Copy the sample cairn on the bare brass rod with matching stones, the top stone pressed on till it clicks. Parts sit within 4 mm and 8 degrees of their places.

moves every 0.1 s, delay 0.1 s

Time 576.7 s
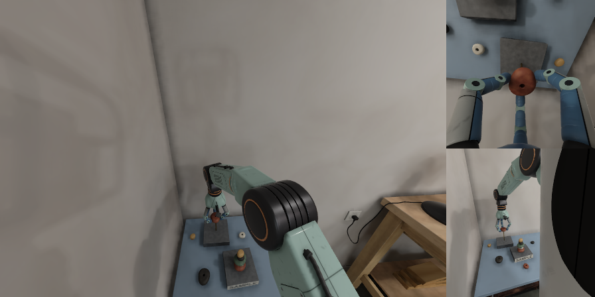C527 R493653372501600502406500534044t500473646i530517646m475514646e526558297

R500506501500500500500
R500505500m510492495
R500504500
R500503500
hold
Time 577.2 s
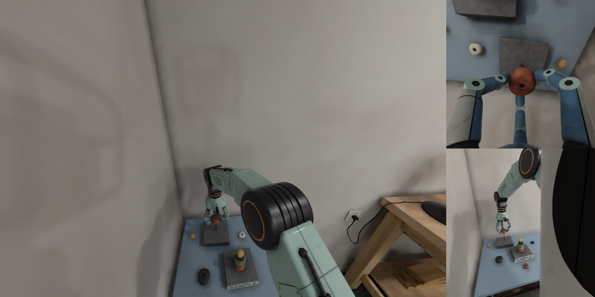C527 R493656373501600501406500533043t500473646i530516646m475513646e525560298

hold
hold
R500506500t501510496m510494496
R500514500
R500522500
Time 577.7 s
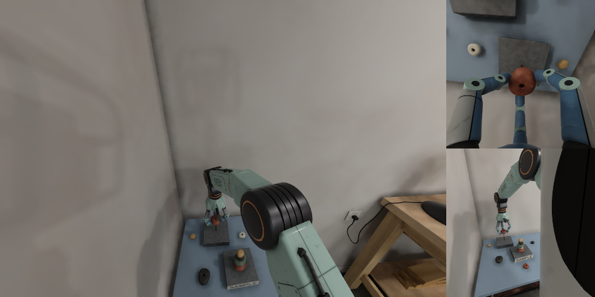C527 R493658373501600501406500533044t500473646i530516646m475513646e525561299

R500527500
R500529499
R500528500
R500519500
R500511500t501511496i487491495m509494497
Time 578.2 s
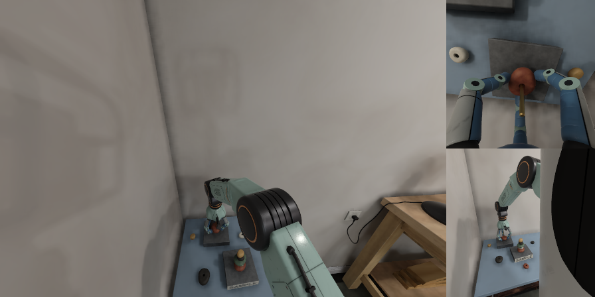C527 R494673373501600501406501533044t500473646i530516646m475513646e524567302

R500505500
hold
R500500500
hold
Rt501508498i490493497m507495498
Rt500503499i497497499m502498499
R500499500t500499500i501500500m499501500
Rt500497500i503501500m497502500
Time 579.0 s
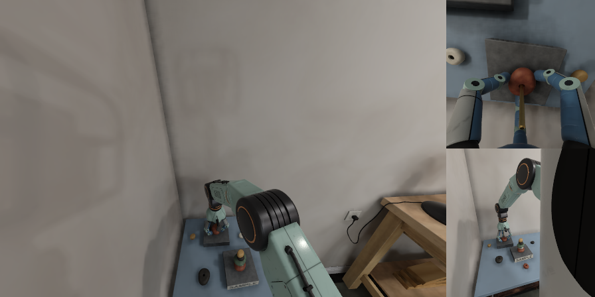C527 R493674373501600501406500533045t500472647i530517646m474513646e524569303

R500498500t500495500i504502500m496503500
R500494500t500488500i508505500m492506500
R500489500t500490500i506504500
R500487500t500494500i501502500
R500487500i498499500
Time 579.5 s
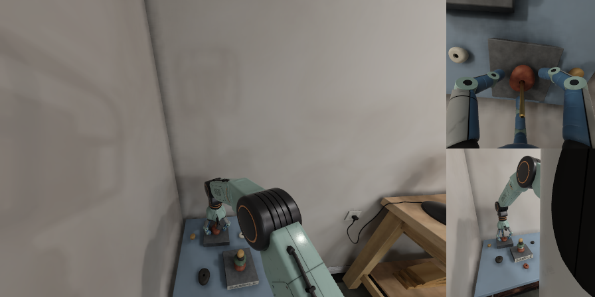C527 R493671373501600501406500533065t500460647i538521646m466519646e524567302

R500492500
hold
Ri499500500
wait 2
Rt500494502i505503502m495503502
Rt500480504i516509504m483510504
Rt500466502i528516502m472517502
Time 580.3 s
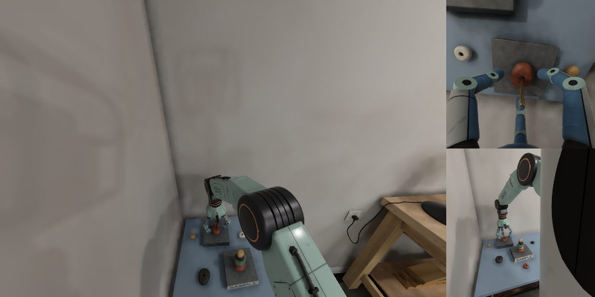C527 R494668373501600501406500533066t500459647i536521647m464520647e524565301

Rt500468498i530517498m470518498
Ri521512496
Rt500488497m489506497
hold
Rt500496499
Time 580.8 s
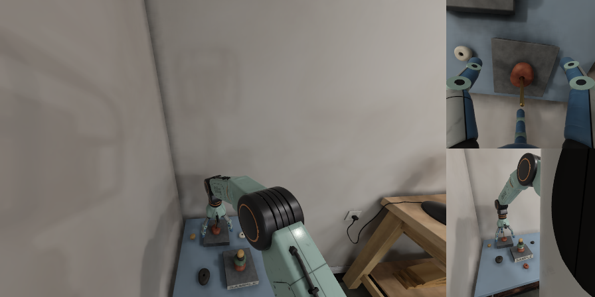C527 R494668373501600501406500533142t500420647i569540647m430540647e524565301

Rt500500499
R500499500t500507500i495497500m505497500
R500493500t500513500i489494500m510494500
R501485500t500513500m510495500
R506475499t500510500i490494500m509495500
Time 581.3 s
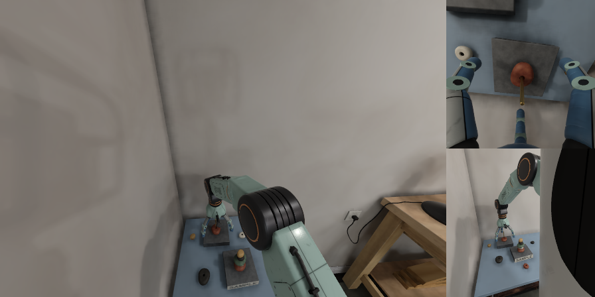C527 R494667373501600501406500533135t500424647i565537647m434538647e524565301

R514469498500499500500t500506500i490494500m509495500
R529483496500497500500t500505500i490494500m509495500
R543503495500497500500t500505500i490494500m509495500
R549518495500497500500t500506500i490494500m509495500
R547524495500496500500t500507500i490494500m509495500
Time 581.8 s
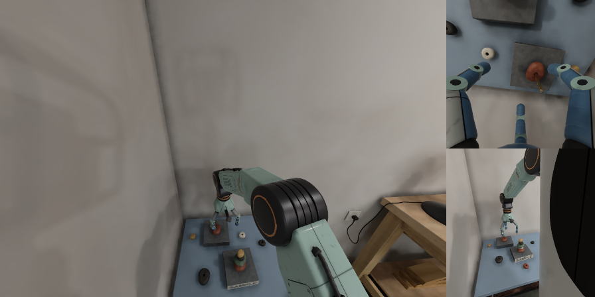C527 R506659371500600502405500530104t500437647i550529647m448530647e531556297

R542527494500497500500t500508500i490494498m509495500
R535527495500498500500t500509500i490494494m510494498
R521523498500498500500t500509500i490494490m510494494
R508517499t500509500i489494488m510494490
R502509500t500511495i496498494m511494487
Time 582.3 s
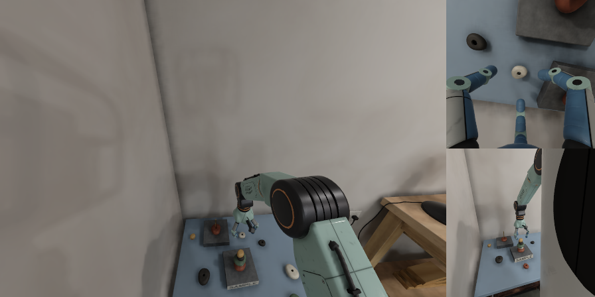C527 R525672369499600502403499525072t500449647i534519641m463522645e540557300

R500503500t500512491i497498495m504498494
Rt500512488i498499498m503498495
Rt500510493i499499499m501499499
Rt500505501i496498498m505497497
Rt500499500i499500500m502499499
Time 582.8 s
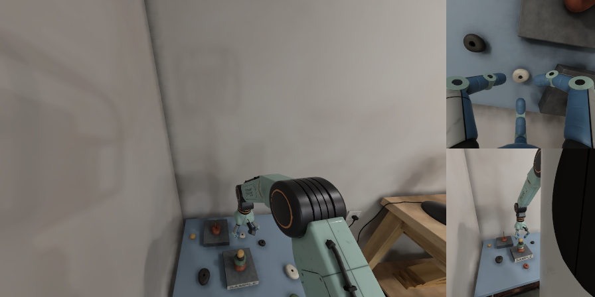C527 R526675368500600502403499525048t500467636i527515633m472516633e540558301

R500501500t500500497i499500500
R501506500t500502495
R501512500t500502498
R500518500i496498499m504498499
R500520500501501501500t500499500i500499500m500500501
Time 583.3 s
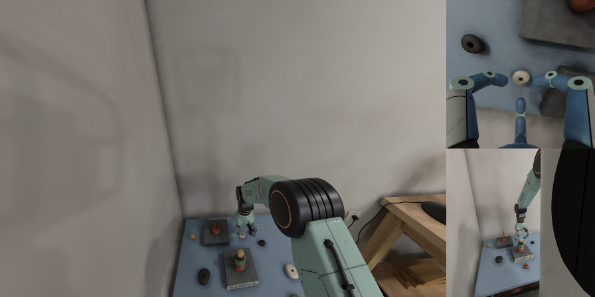C527 R526677368500600502403499525044t500469633i526515633m475515632e540559302

R500516500t500502499i496498499m503498499
R500511500500500500500t500499499i501500500m499500500
R500504500t500502499i501501500m499501500
hold
hold
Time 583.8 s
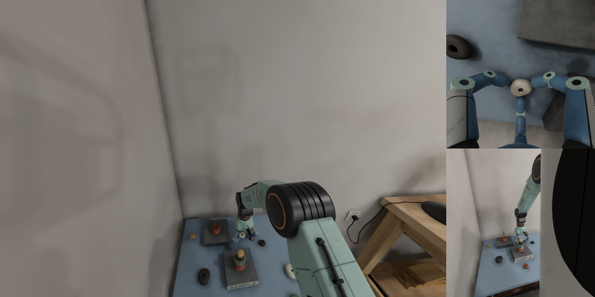C527 R526684368499600502403499525041t500469633i524514632m476514632e540563304

hold
Rt500506500i496498500m504497500
R500501500
Ri496497500
Rt500503500i496497500m504498500
Ri501500500m504498500
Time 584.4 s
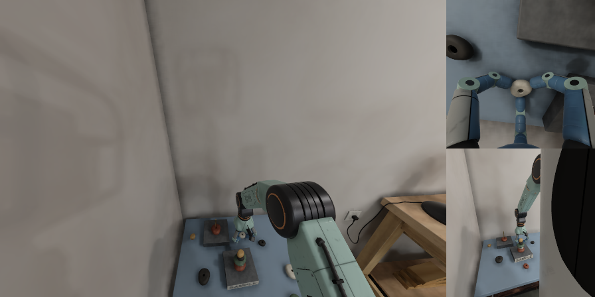C527 R526685368499600502403499525032t500476632i521512632m479512632e540563304

Rt500503500m504498500
Rt500499499i498499499m501499499
Rt500500499i495497498m502498498
Ri496498499
Rt500502499
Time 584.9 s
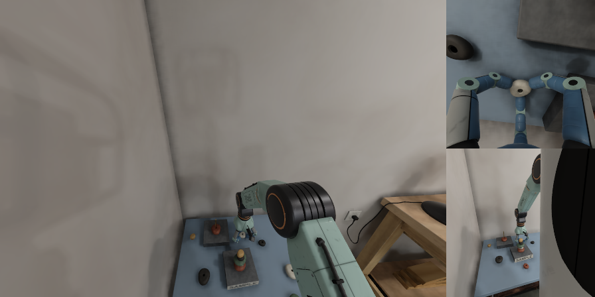C527 R526685368499600502403499525029t500477632i520511632m481511632e540563304

R500499500
R500497500i497498499m503499499
R500494500
R499489500
R495483501
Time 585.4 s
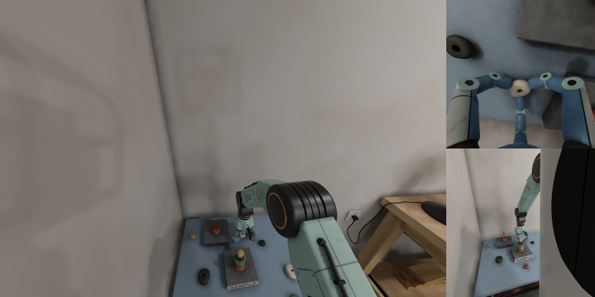C527 R526683368499600502403499525028t500477632i519511632m481510632e540562303

R485474502500501500500m502498499
R474468502500502500500
R464464503500503500500
R460463504500503500500
R459463504500503500500
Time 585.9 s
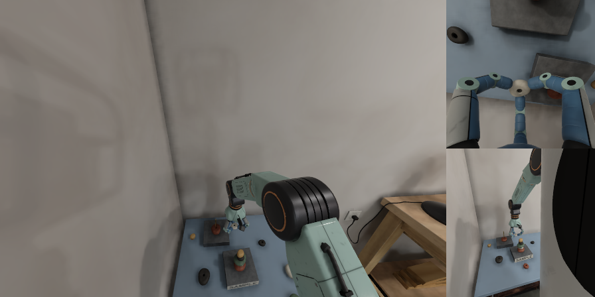C527 R513667370500600502404499529028t500477632i519511632m481510632e536557299

R460466504499503500500t500502499m503498498
R461471504499503500500
R467481503500503501500i497498498
R481498502t500503499m503497498
R494509501
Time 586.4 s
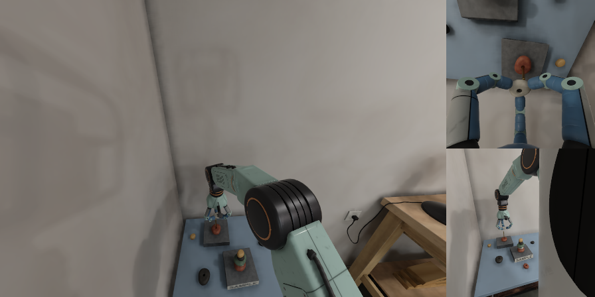C527 R494652372499600502406499534028t500477632i519510632m481510632e527557296

R499508500
R500503500
Ri498498499
hold
R500501500
R499503499
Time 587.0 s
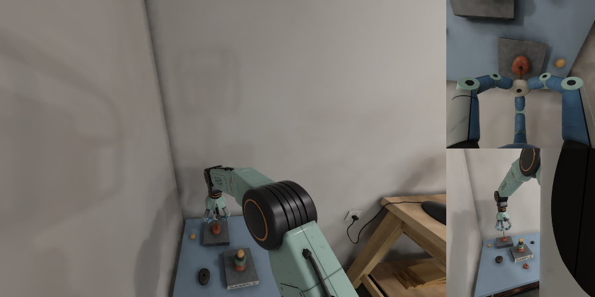C527 R493655372499600502406498534027t500477632i519510632m481510632e526558297

R499505498
R499506498500499499500
R500506499
R500505500
R500503500
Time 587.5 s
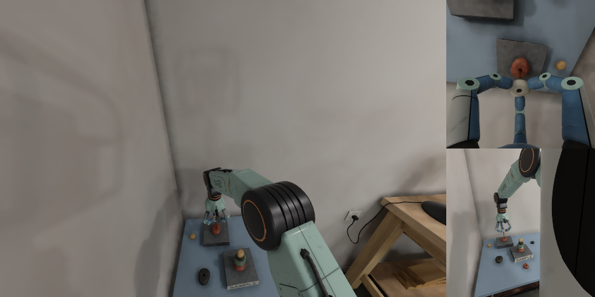C527 R493658371500600502406499533027t500477632i519510632m481510632e525559297

R500502500
hold
hold
R500504500
R500509500
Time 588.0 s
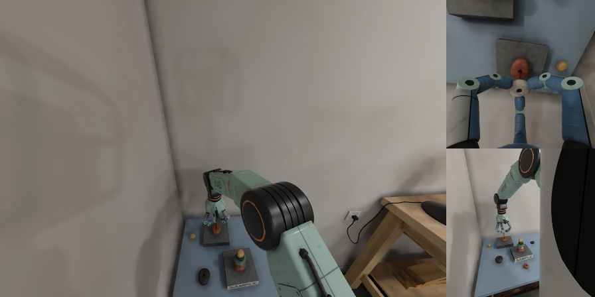C527 R493659371500600502406499533027t500477632i519510632m481510632e525559298

R500517500
R500522500
R500523500
R500521500
R500515500
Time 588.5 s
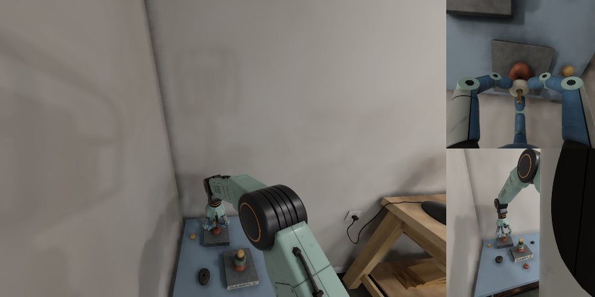C527 R493668371500600502406499533027t500477632i519510632m481510632e524564300

R500508500
R501504500
hold
R500500500
hold
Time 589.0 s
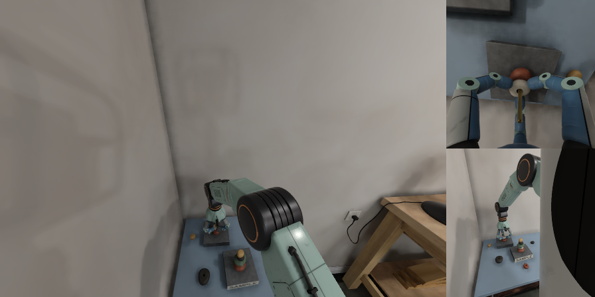C527 R493672371500600502406499533027t500477632i519510632m481510632e524566301

Ri499499500m502498499
Rt500501500m501499500
R500499500t500499500i501501500m499501500
Rt500497500i503502500m497502500
R500498500t500494500i505503500m495503500
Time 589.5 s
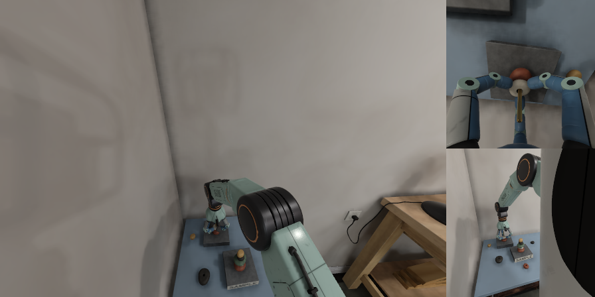C527 R493672371500600502406499533028t500477633i519510632m480510632e524566301

R500495500t500494500i505504500m495504500
R500492500t500496500i504503500
R500491500t500499500
R500492500
R500495500
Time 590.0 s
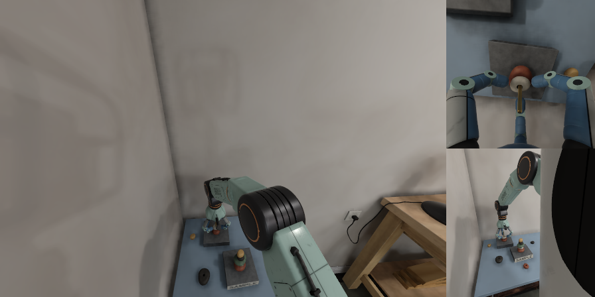C527 R493669371500600502406499533042t500470632i525514632m475514632e524564300

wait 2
Ri500500501m500500501
Rt500494506i506503506m494503506
Rt500478514i520512514m480512514
Rt500465515i531518515m469518515
Rt500456508i535521509m465521509
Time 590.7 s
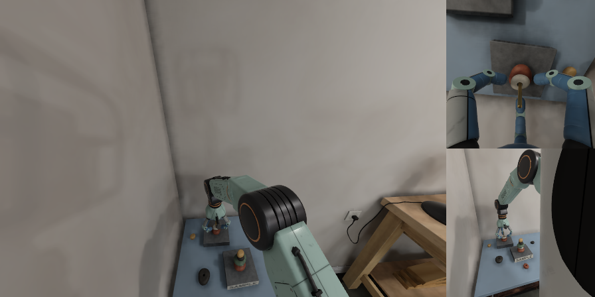C527 R493668371500600502406499533057t500463639i532518639m468518639e524564300

Rt500469501i524514502m476514502
Rt500482498i516510498m484509498
Rt500494498
hold
R500498500t500505500i496497499m504498499
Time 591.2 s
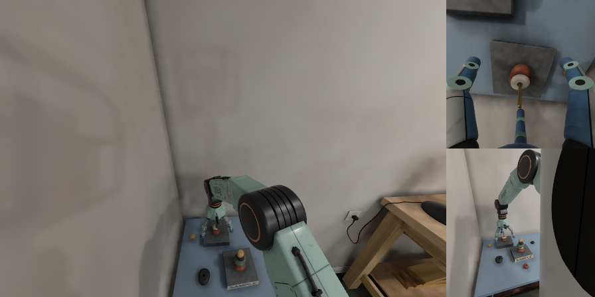C527 R493668371500600502406499533142t500419647i569540647m431540647e524564300

R500493500t500515500i490494500m509495500
R500487500t500513500m509495500
R500476500t500509499i491495499m509495499
R500466499t500505499i491495499m509495499
R504460496t500504500i491495500m509495500
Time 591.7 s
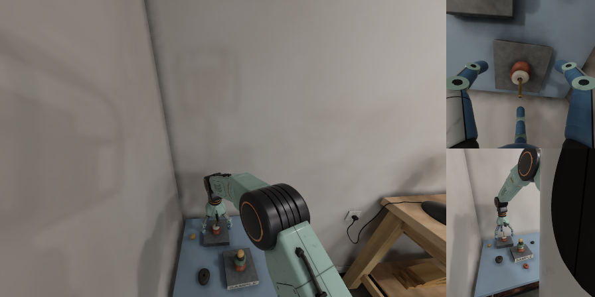C527 R493662371500600502406499533121t500433647i560535647m440534647e525561298

R510460491499500500500t500505500i490494500m510494500
R520467483t500506500i489494500m511494500
R529477475t500508500i490494500m510494500
R536487469499501500500t500508500i490494500m510494500
R538496466t500508500i490494500m510494500
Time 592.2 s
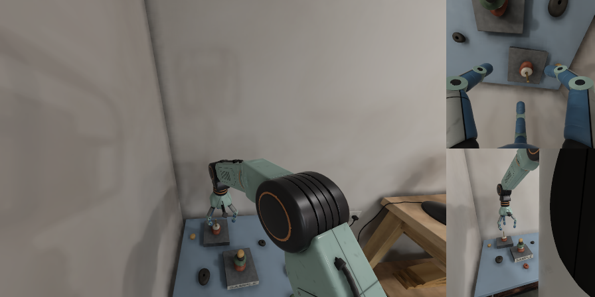C527 R501644364500600502406499533092t500441647i544526647m455526647e532546289

R539500465t500508500i496497500m504498500
R539502465t500508500i496497500m504498500
R540506465498500499500t500511500i497498500m503498500
R539509466t500502500i495498499m505497499
R539512466t500504499i491495498m510494498
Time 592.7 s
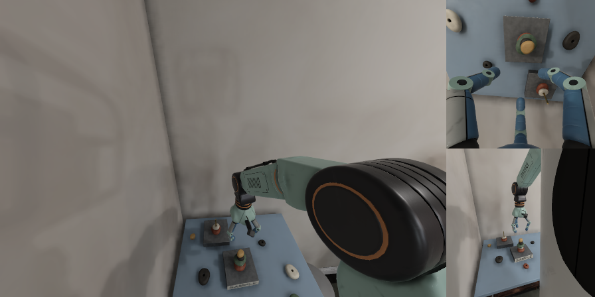C527 R522644345499600501406499534070t500454647i536520647m464521647e543532275

R538515467499500500500t500501500i499499500m501499500
R537519467t500506500i496498500m503498500
R535522469t500504500i504502501m496502501
R535524469499500499500
R534526470
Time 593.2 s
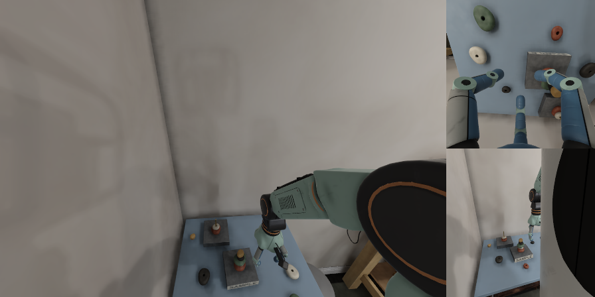C527 R542653327499600500406499534057t500460646i531518646m469518646e550527267

R534526471m498501500
R534527470499500500500
R532525472
R528522476499500499500
R520515482
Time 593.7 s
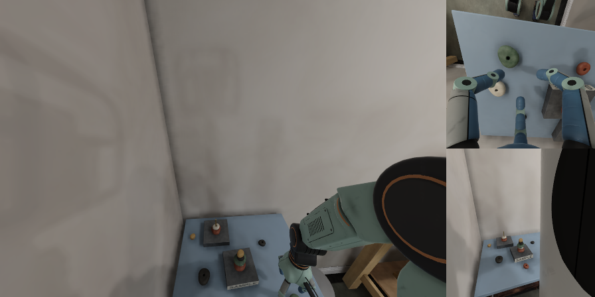C527 R561667311499600499406499534062t500461646i534519646m466519646e556528270

R512510489
R505504495
hold
R500500500
hold
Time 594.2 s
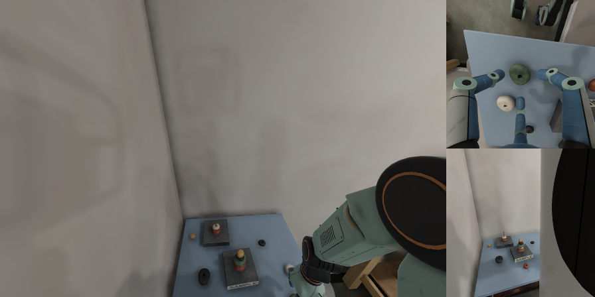C527 R567672305499600498406500534062t500461646i534519646m466519646e559529272

R500501500i499500500m501500500
R501505500t500504500i494497499m506497499
R501511500t500500501i499500500m501500500
R501518501i501500500
R501521501
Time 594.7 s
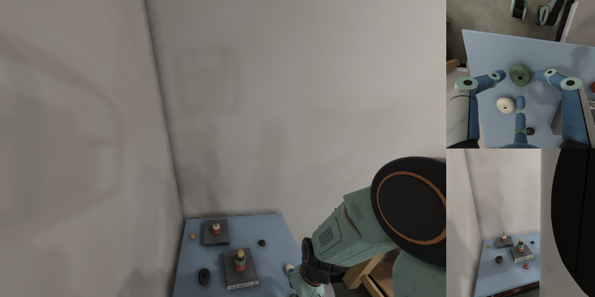C527 R567674305500600498406500534056t500463646i531518646m469518646e560531274

R500518500
R500512500
hold
R500503499
Rt500500499m498500501
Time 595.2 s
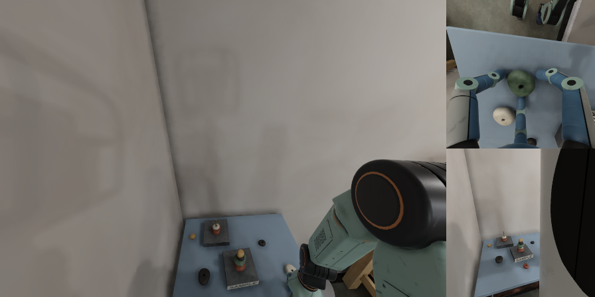C527 R567681305500600499406500534060t500461647i533519646m468519646e561536281

hold
Rt500505500i496498500m503498501
Rt500504500
Rt500504500m503498501
Rt500505500i496498500
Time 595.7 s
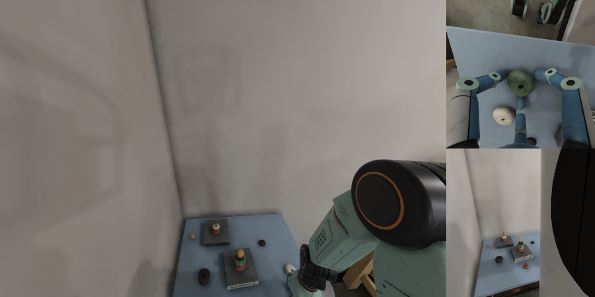C527 R567681305500600499406500534056t500465646i531518646m468519646e561536281

Ri496498500m503498500
Rt500504500
Rt500501500i499499500m502499500
Rt500505499i494496498m507495499
Rt500509497i488492496m512492497
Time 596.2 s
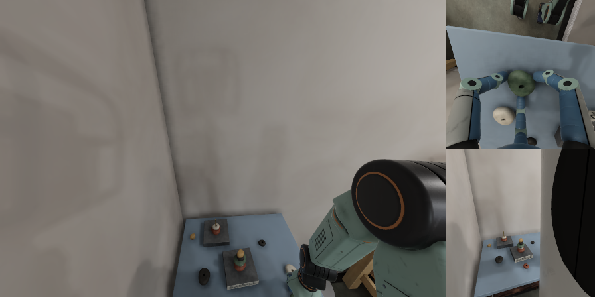C527 R567681305500600499406500534051t500468647i528517646m469519646e561535281

Rt500511496i486491495m514492496
Rt500512496i487491495
Ri487490495
Rt500511497i488490495
R499500500
R499497499
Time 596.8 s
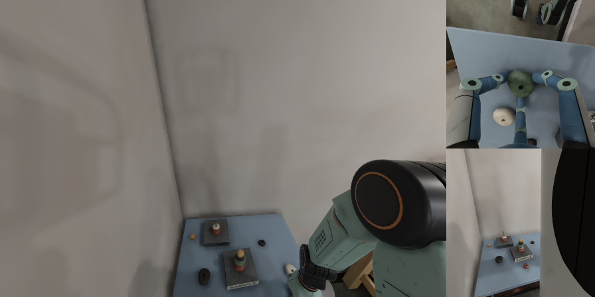C527 R567682305500600499406500534045t500469646i526516646m473515645e561536281

R500492499
R500486500
R499476501t500512496i488489495
R498466502
R493461506
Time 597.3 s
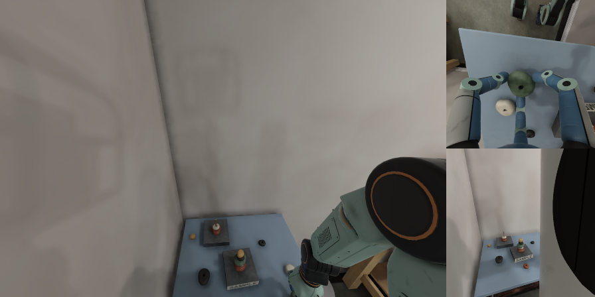C527 R567673305500600498406500534045t500469646i526516646m474516645e560532275

R487462511
R479468519i488488495m509495498
R471474526
R466480531
R464485533
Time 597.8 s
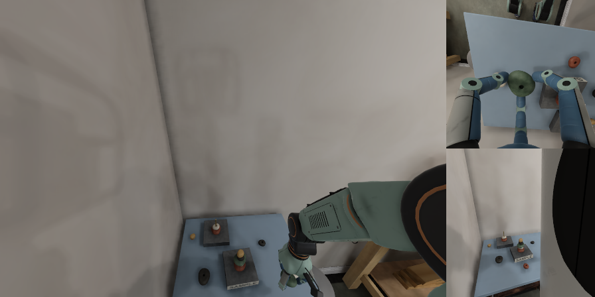C527 R556656315500600498406501534045t500469646i527515646m474516646e554524262

R463487534
R462488534
R462490534
R462491534
R462492534
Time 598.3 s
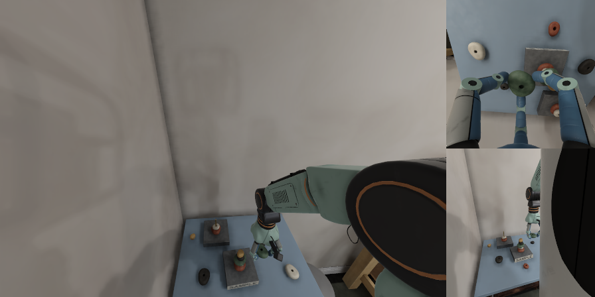C527 R536649334500600498406501534045t500469646i527515646m474516646e548528270

R462493534
R462495534i488487494m507495497
R462497534
R462499535
R462500535
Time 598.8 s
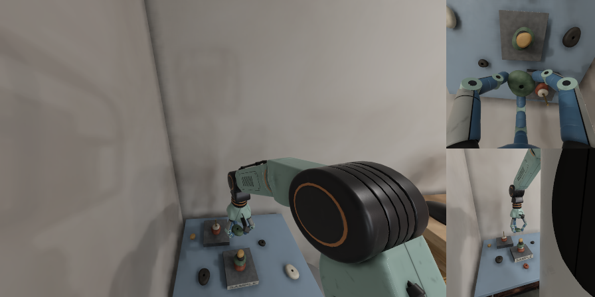C527 R515646353500600498406501534045t500469646i527514646m474516646e539537282

R462500534
R463501533
R468506529t501511497i488488495m506495498
R474512523
R486514513
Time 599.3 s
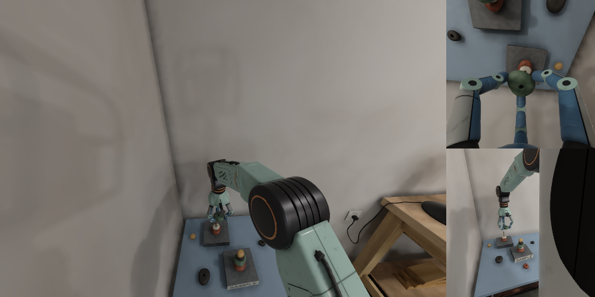C527 R496648370500600497406501534045t500469646i527514646m474516646e529554295

R495513505t501512496i487488494m505495498
R500507501
hold
hold
hold
R499502499
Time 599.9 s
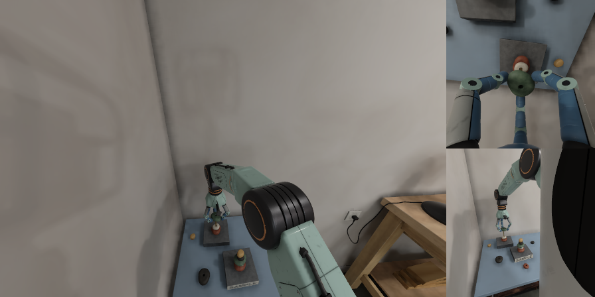C527 R493653372500600498406500534045t500469646i527514646m474515646e526560298

R499505499501500501500
R499506499
R500505499t501512496m505496499
R500505500
R500504500
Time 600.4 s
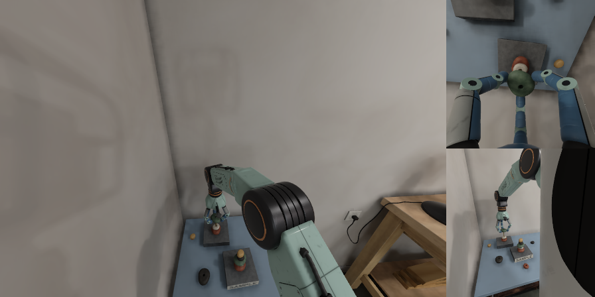C527 R493655372499600499406499534045t500469646i527514646m474515646e526560298

hold
hold
hold
R500505500
R500511500
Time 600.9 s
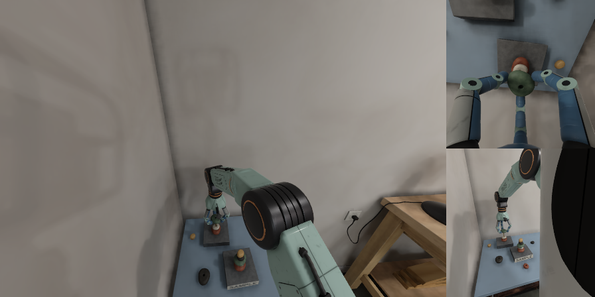C527 R493656372499600499406499534045t500469646i527514646m473515646e526560299

R500518500
R500521500
R500517500
R500511500
hold
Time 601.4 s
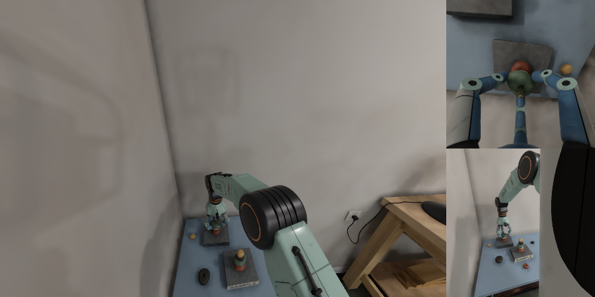C527 R493665372499600499406499534045t500469646i527514646m473515646e525564301

R500501500
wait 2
Rt501509498i489490496m503497499
Rt501495503i503498502m491504503
Rt500472505i523512505m478513504
Rt500460503i539524502m462522502
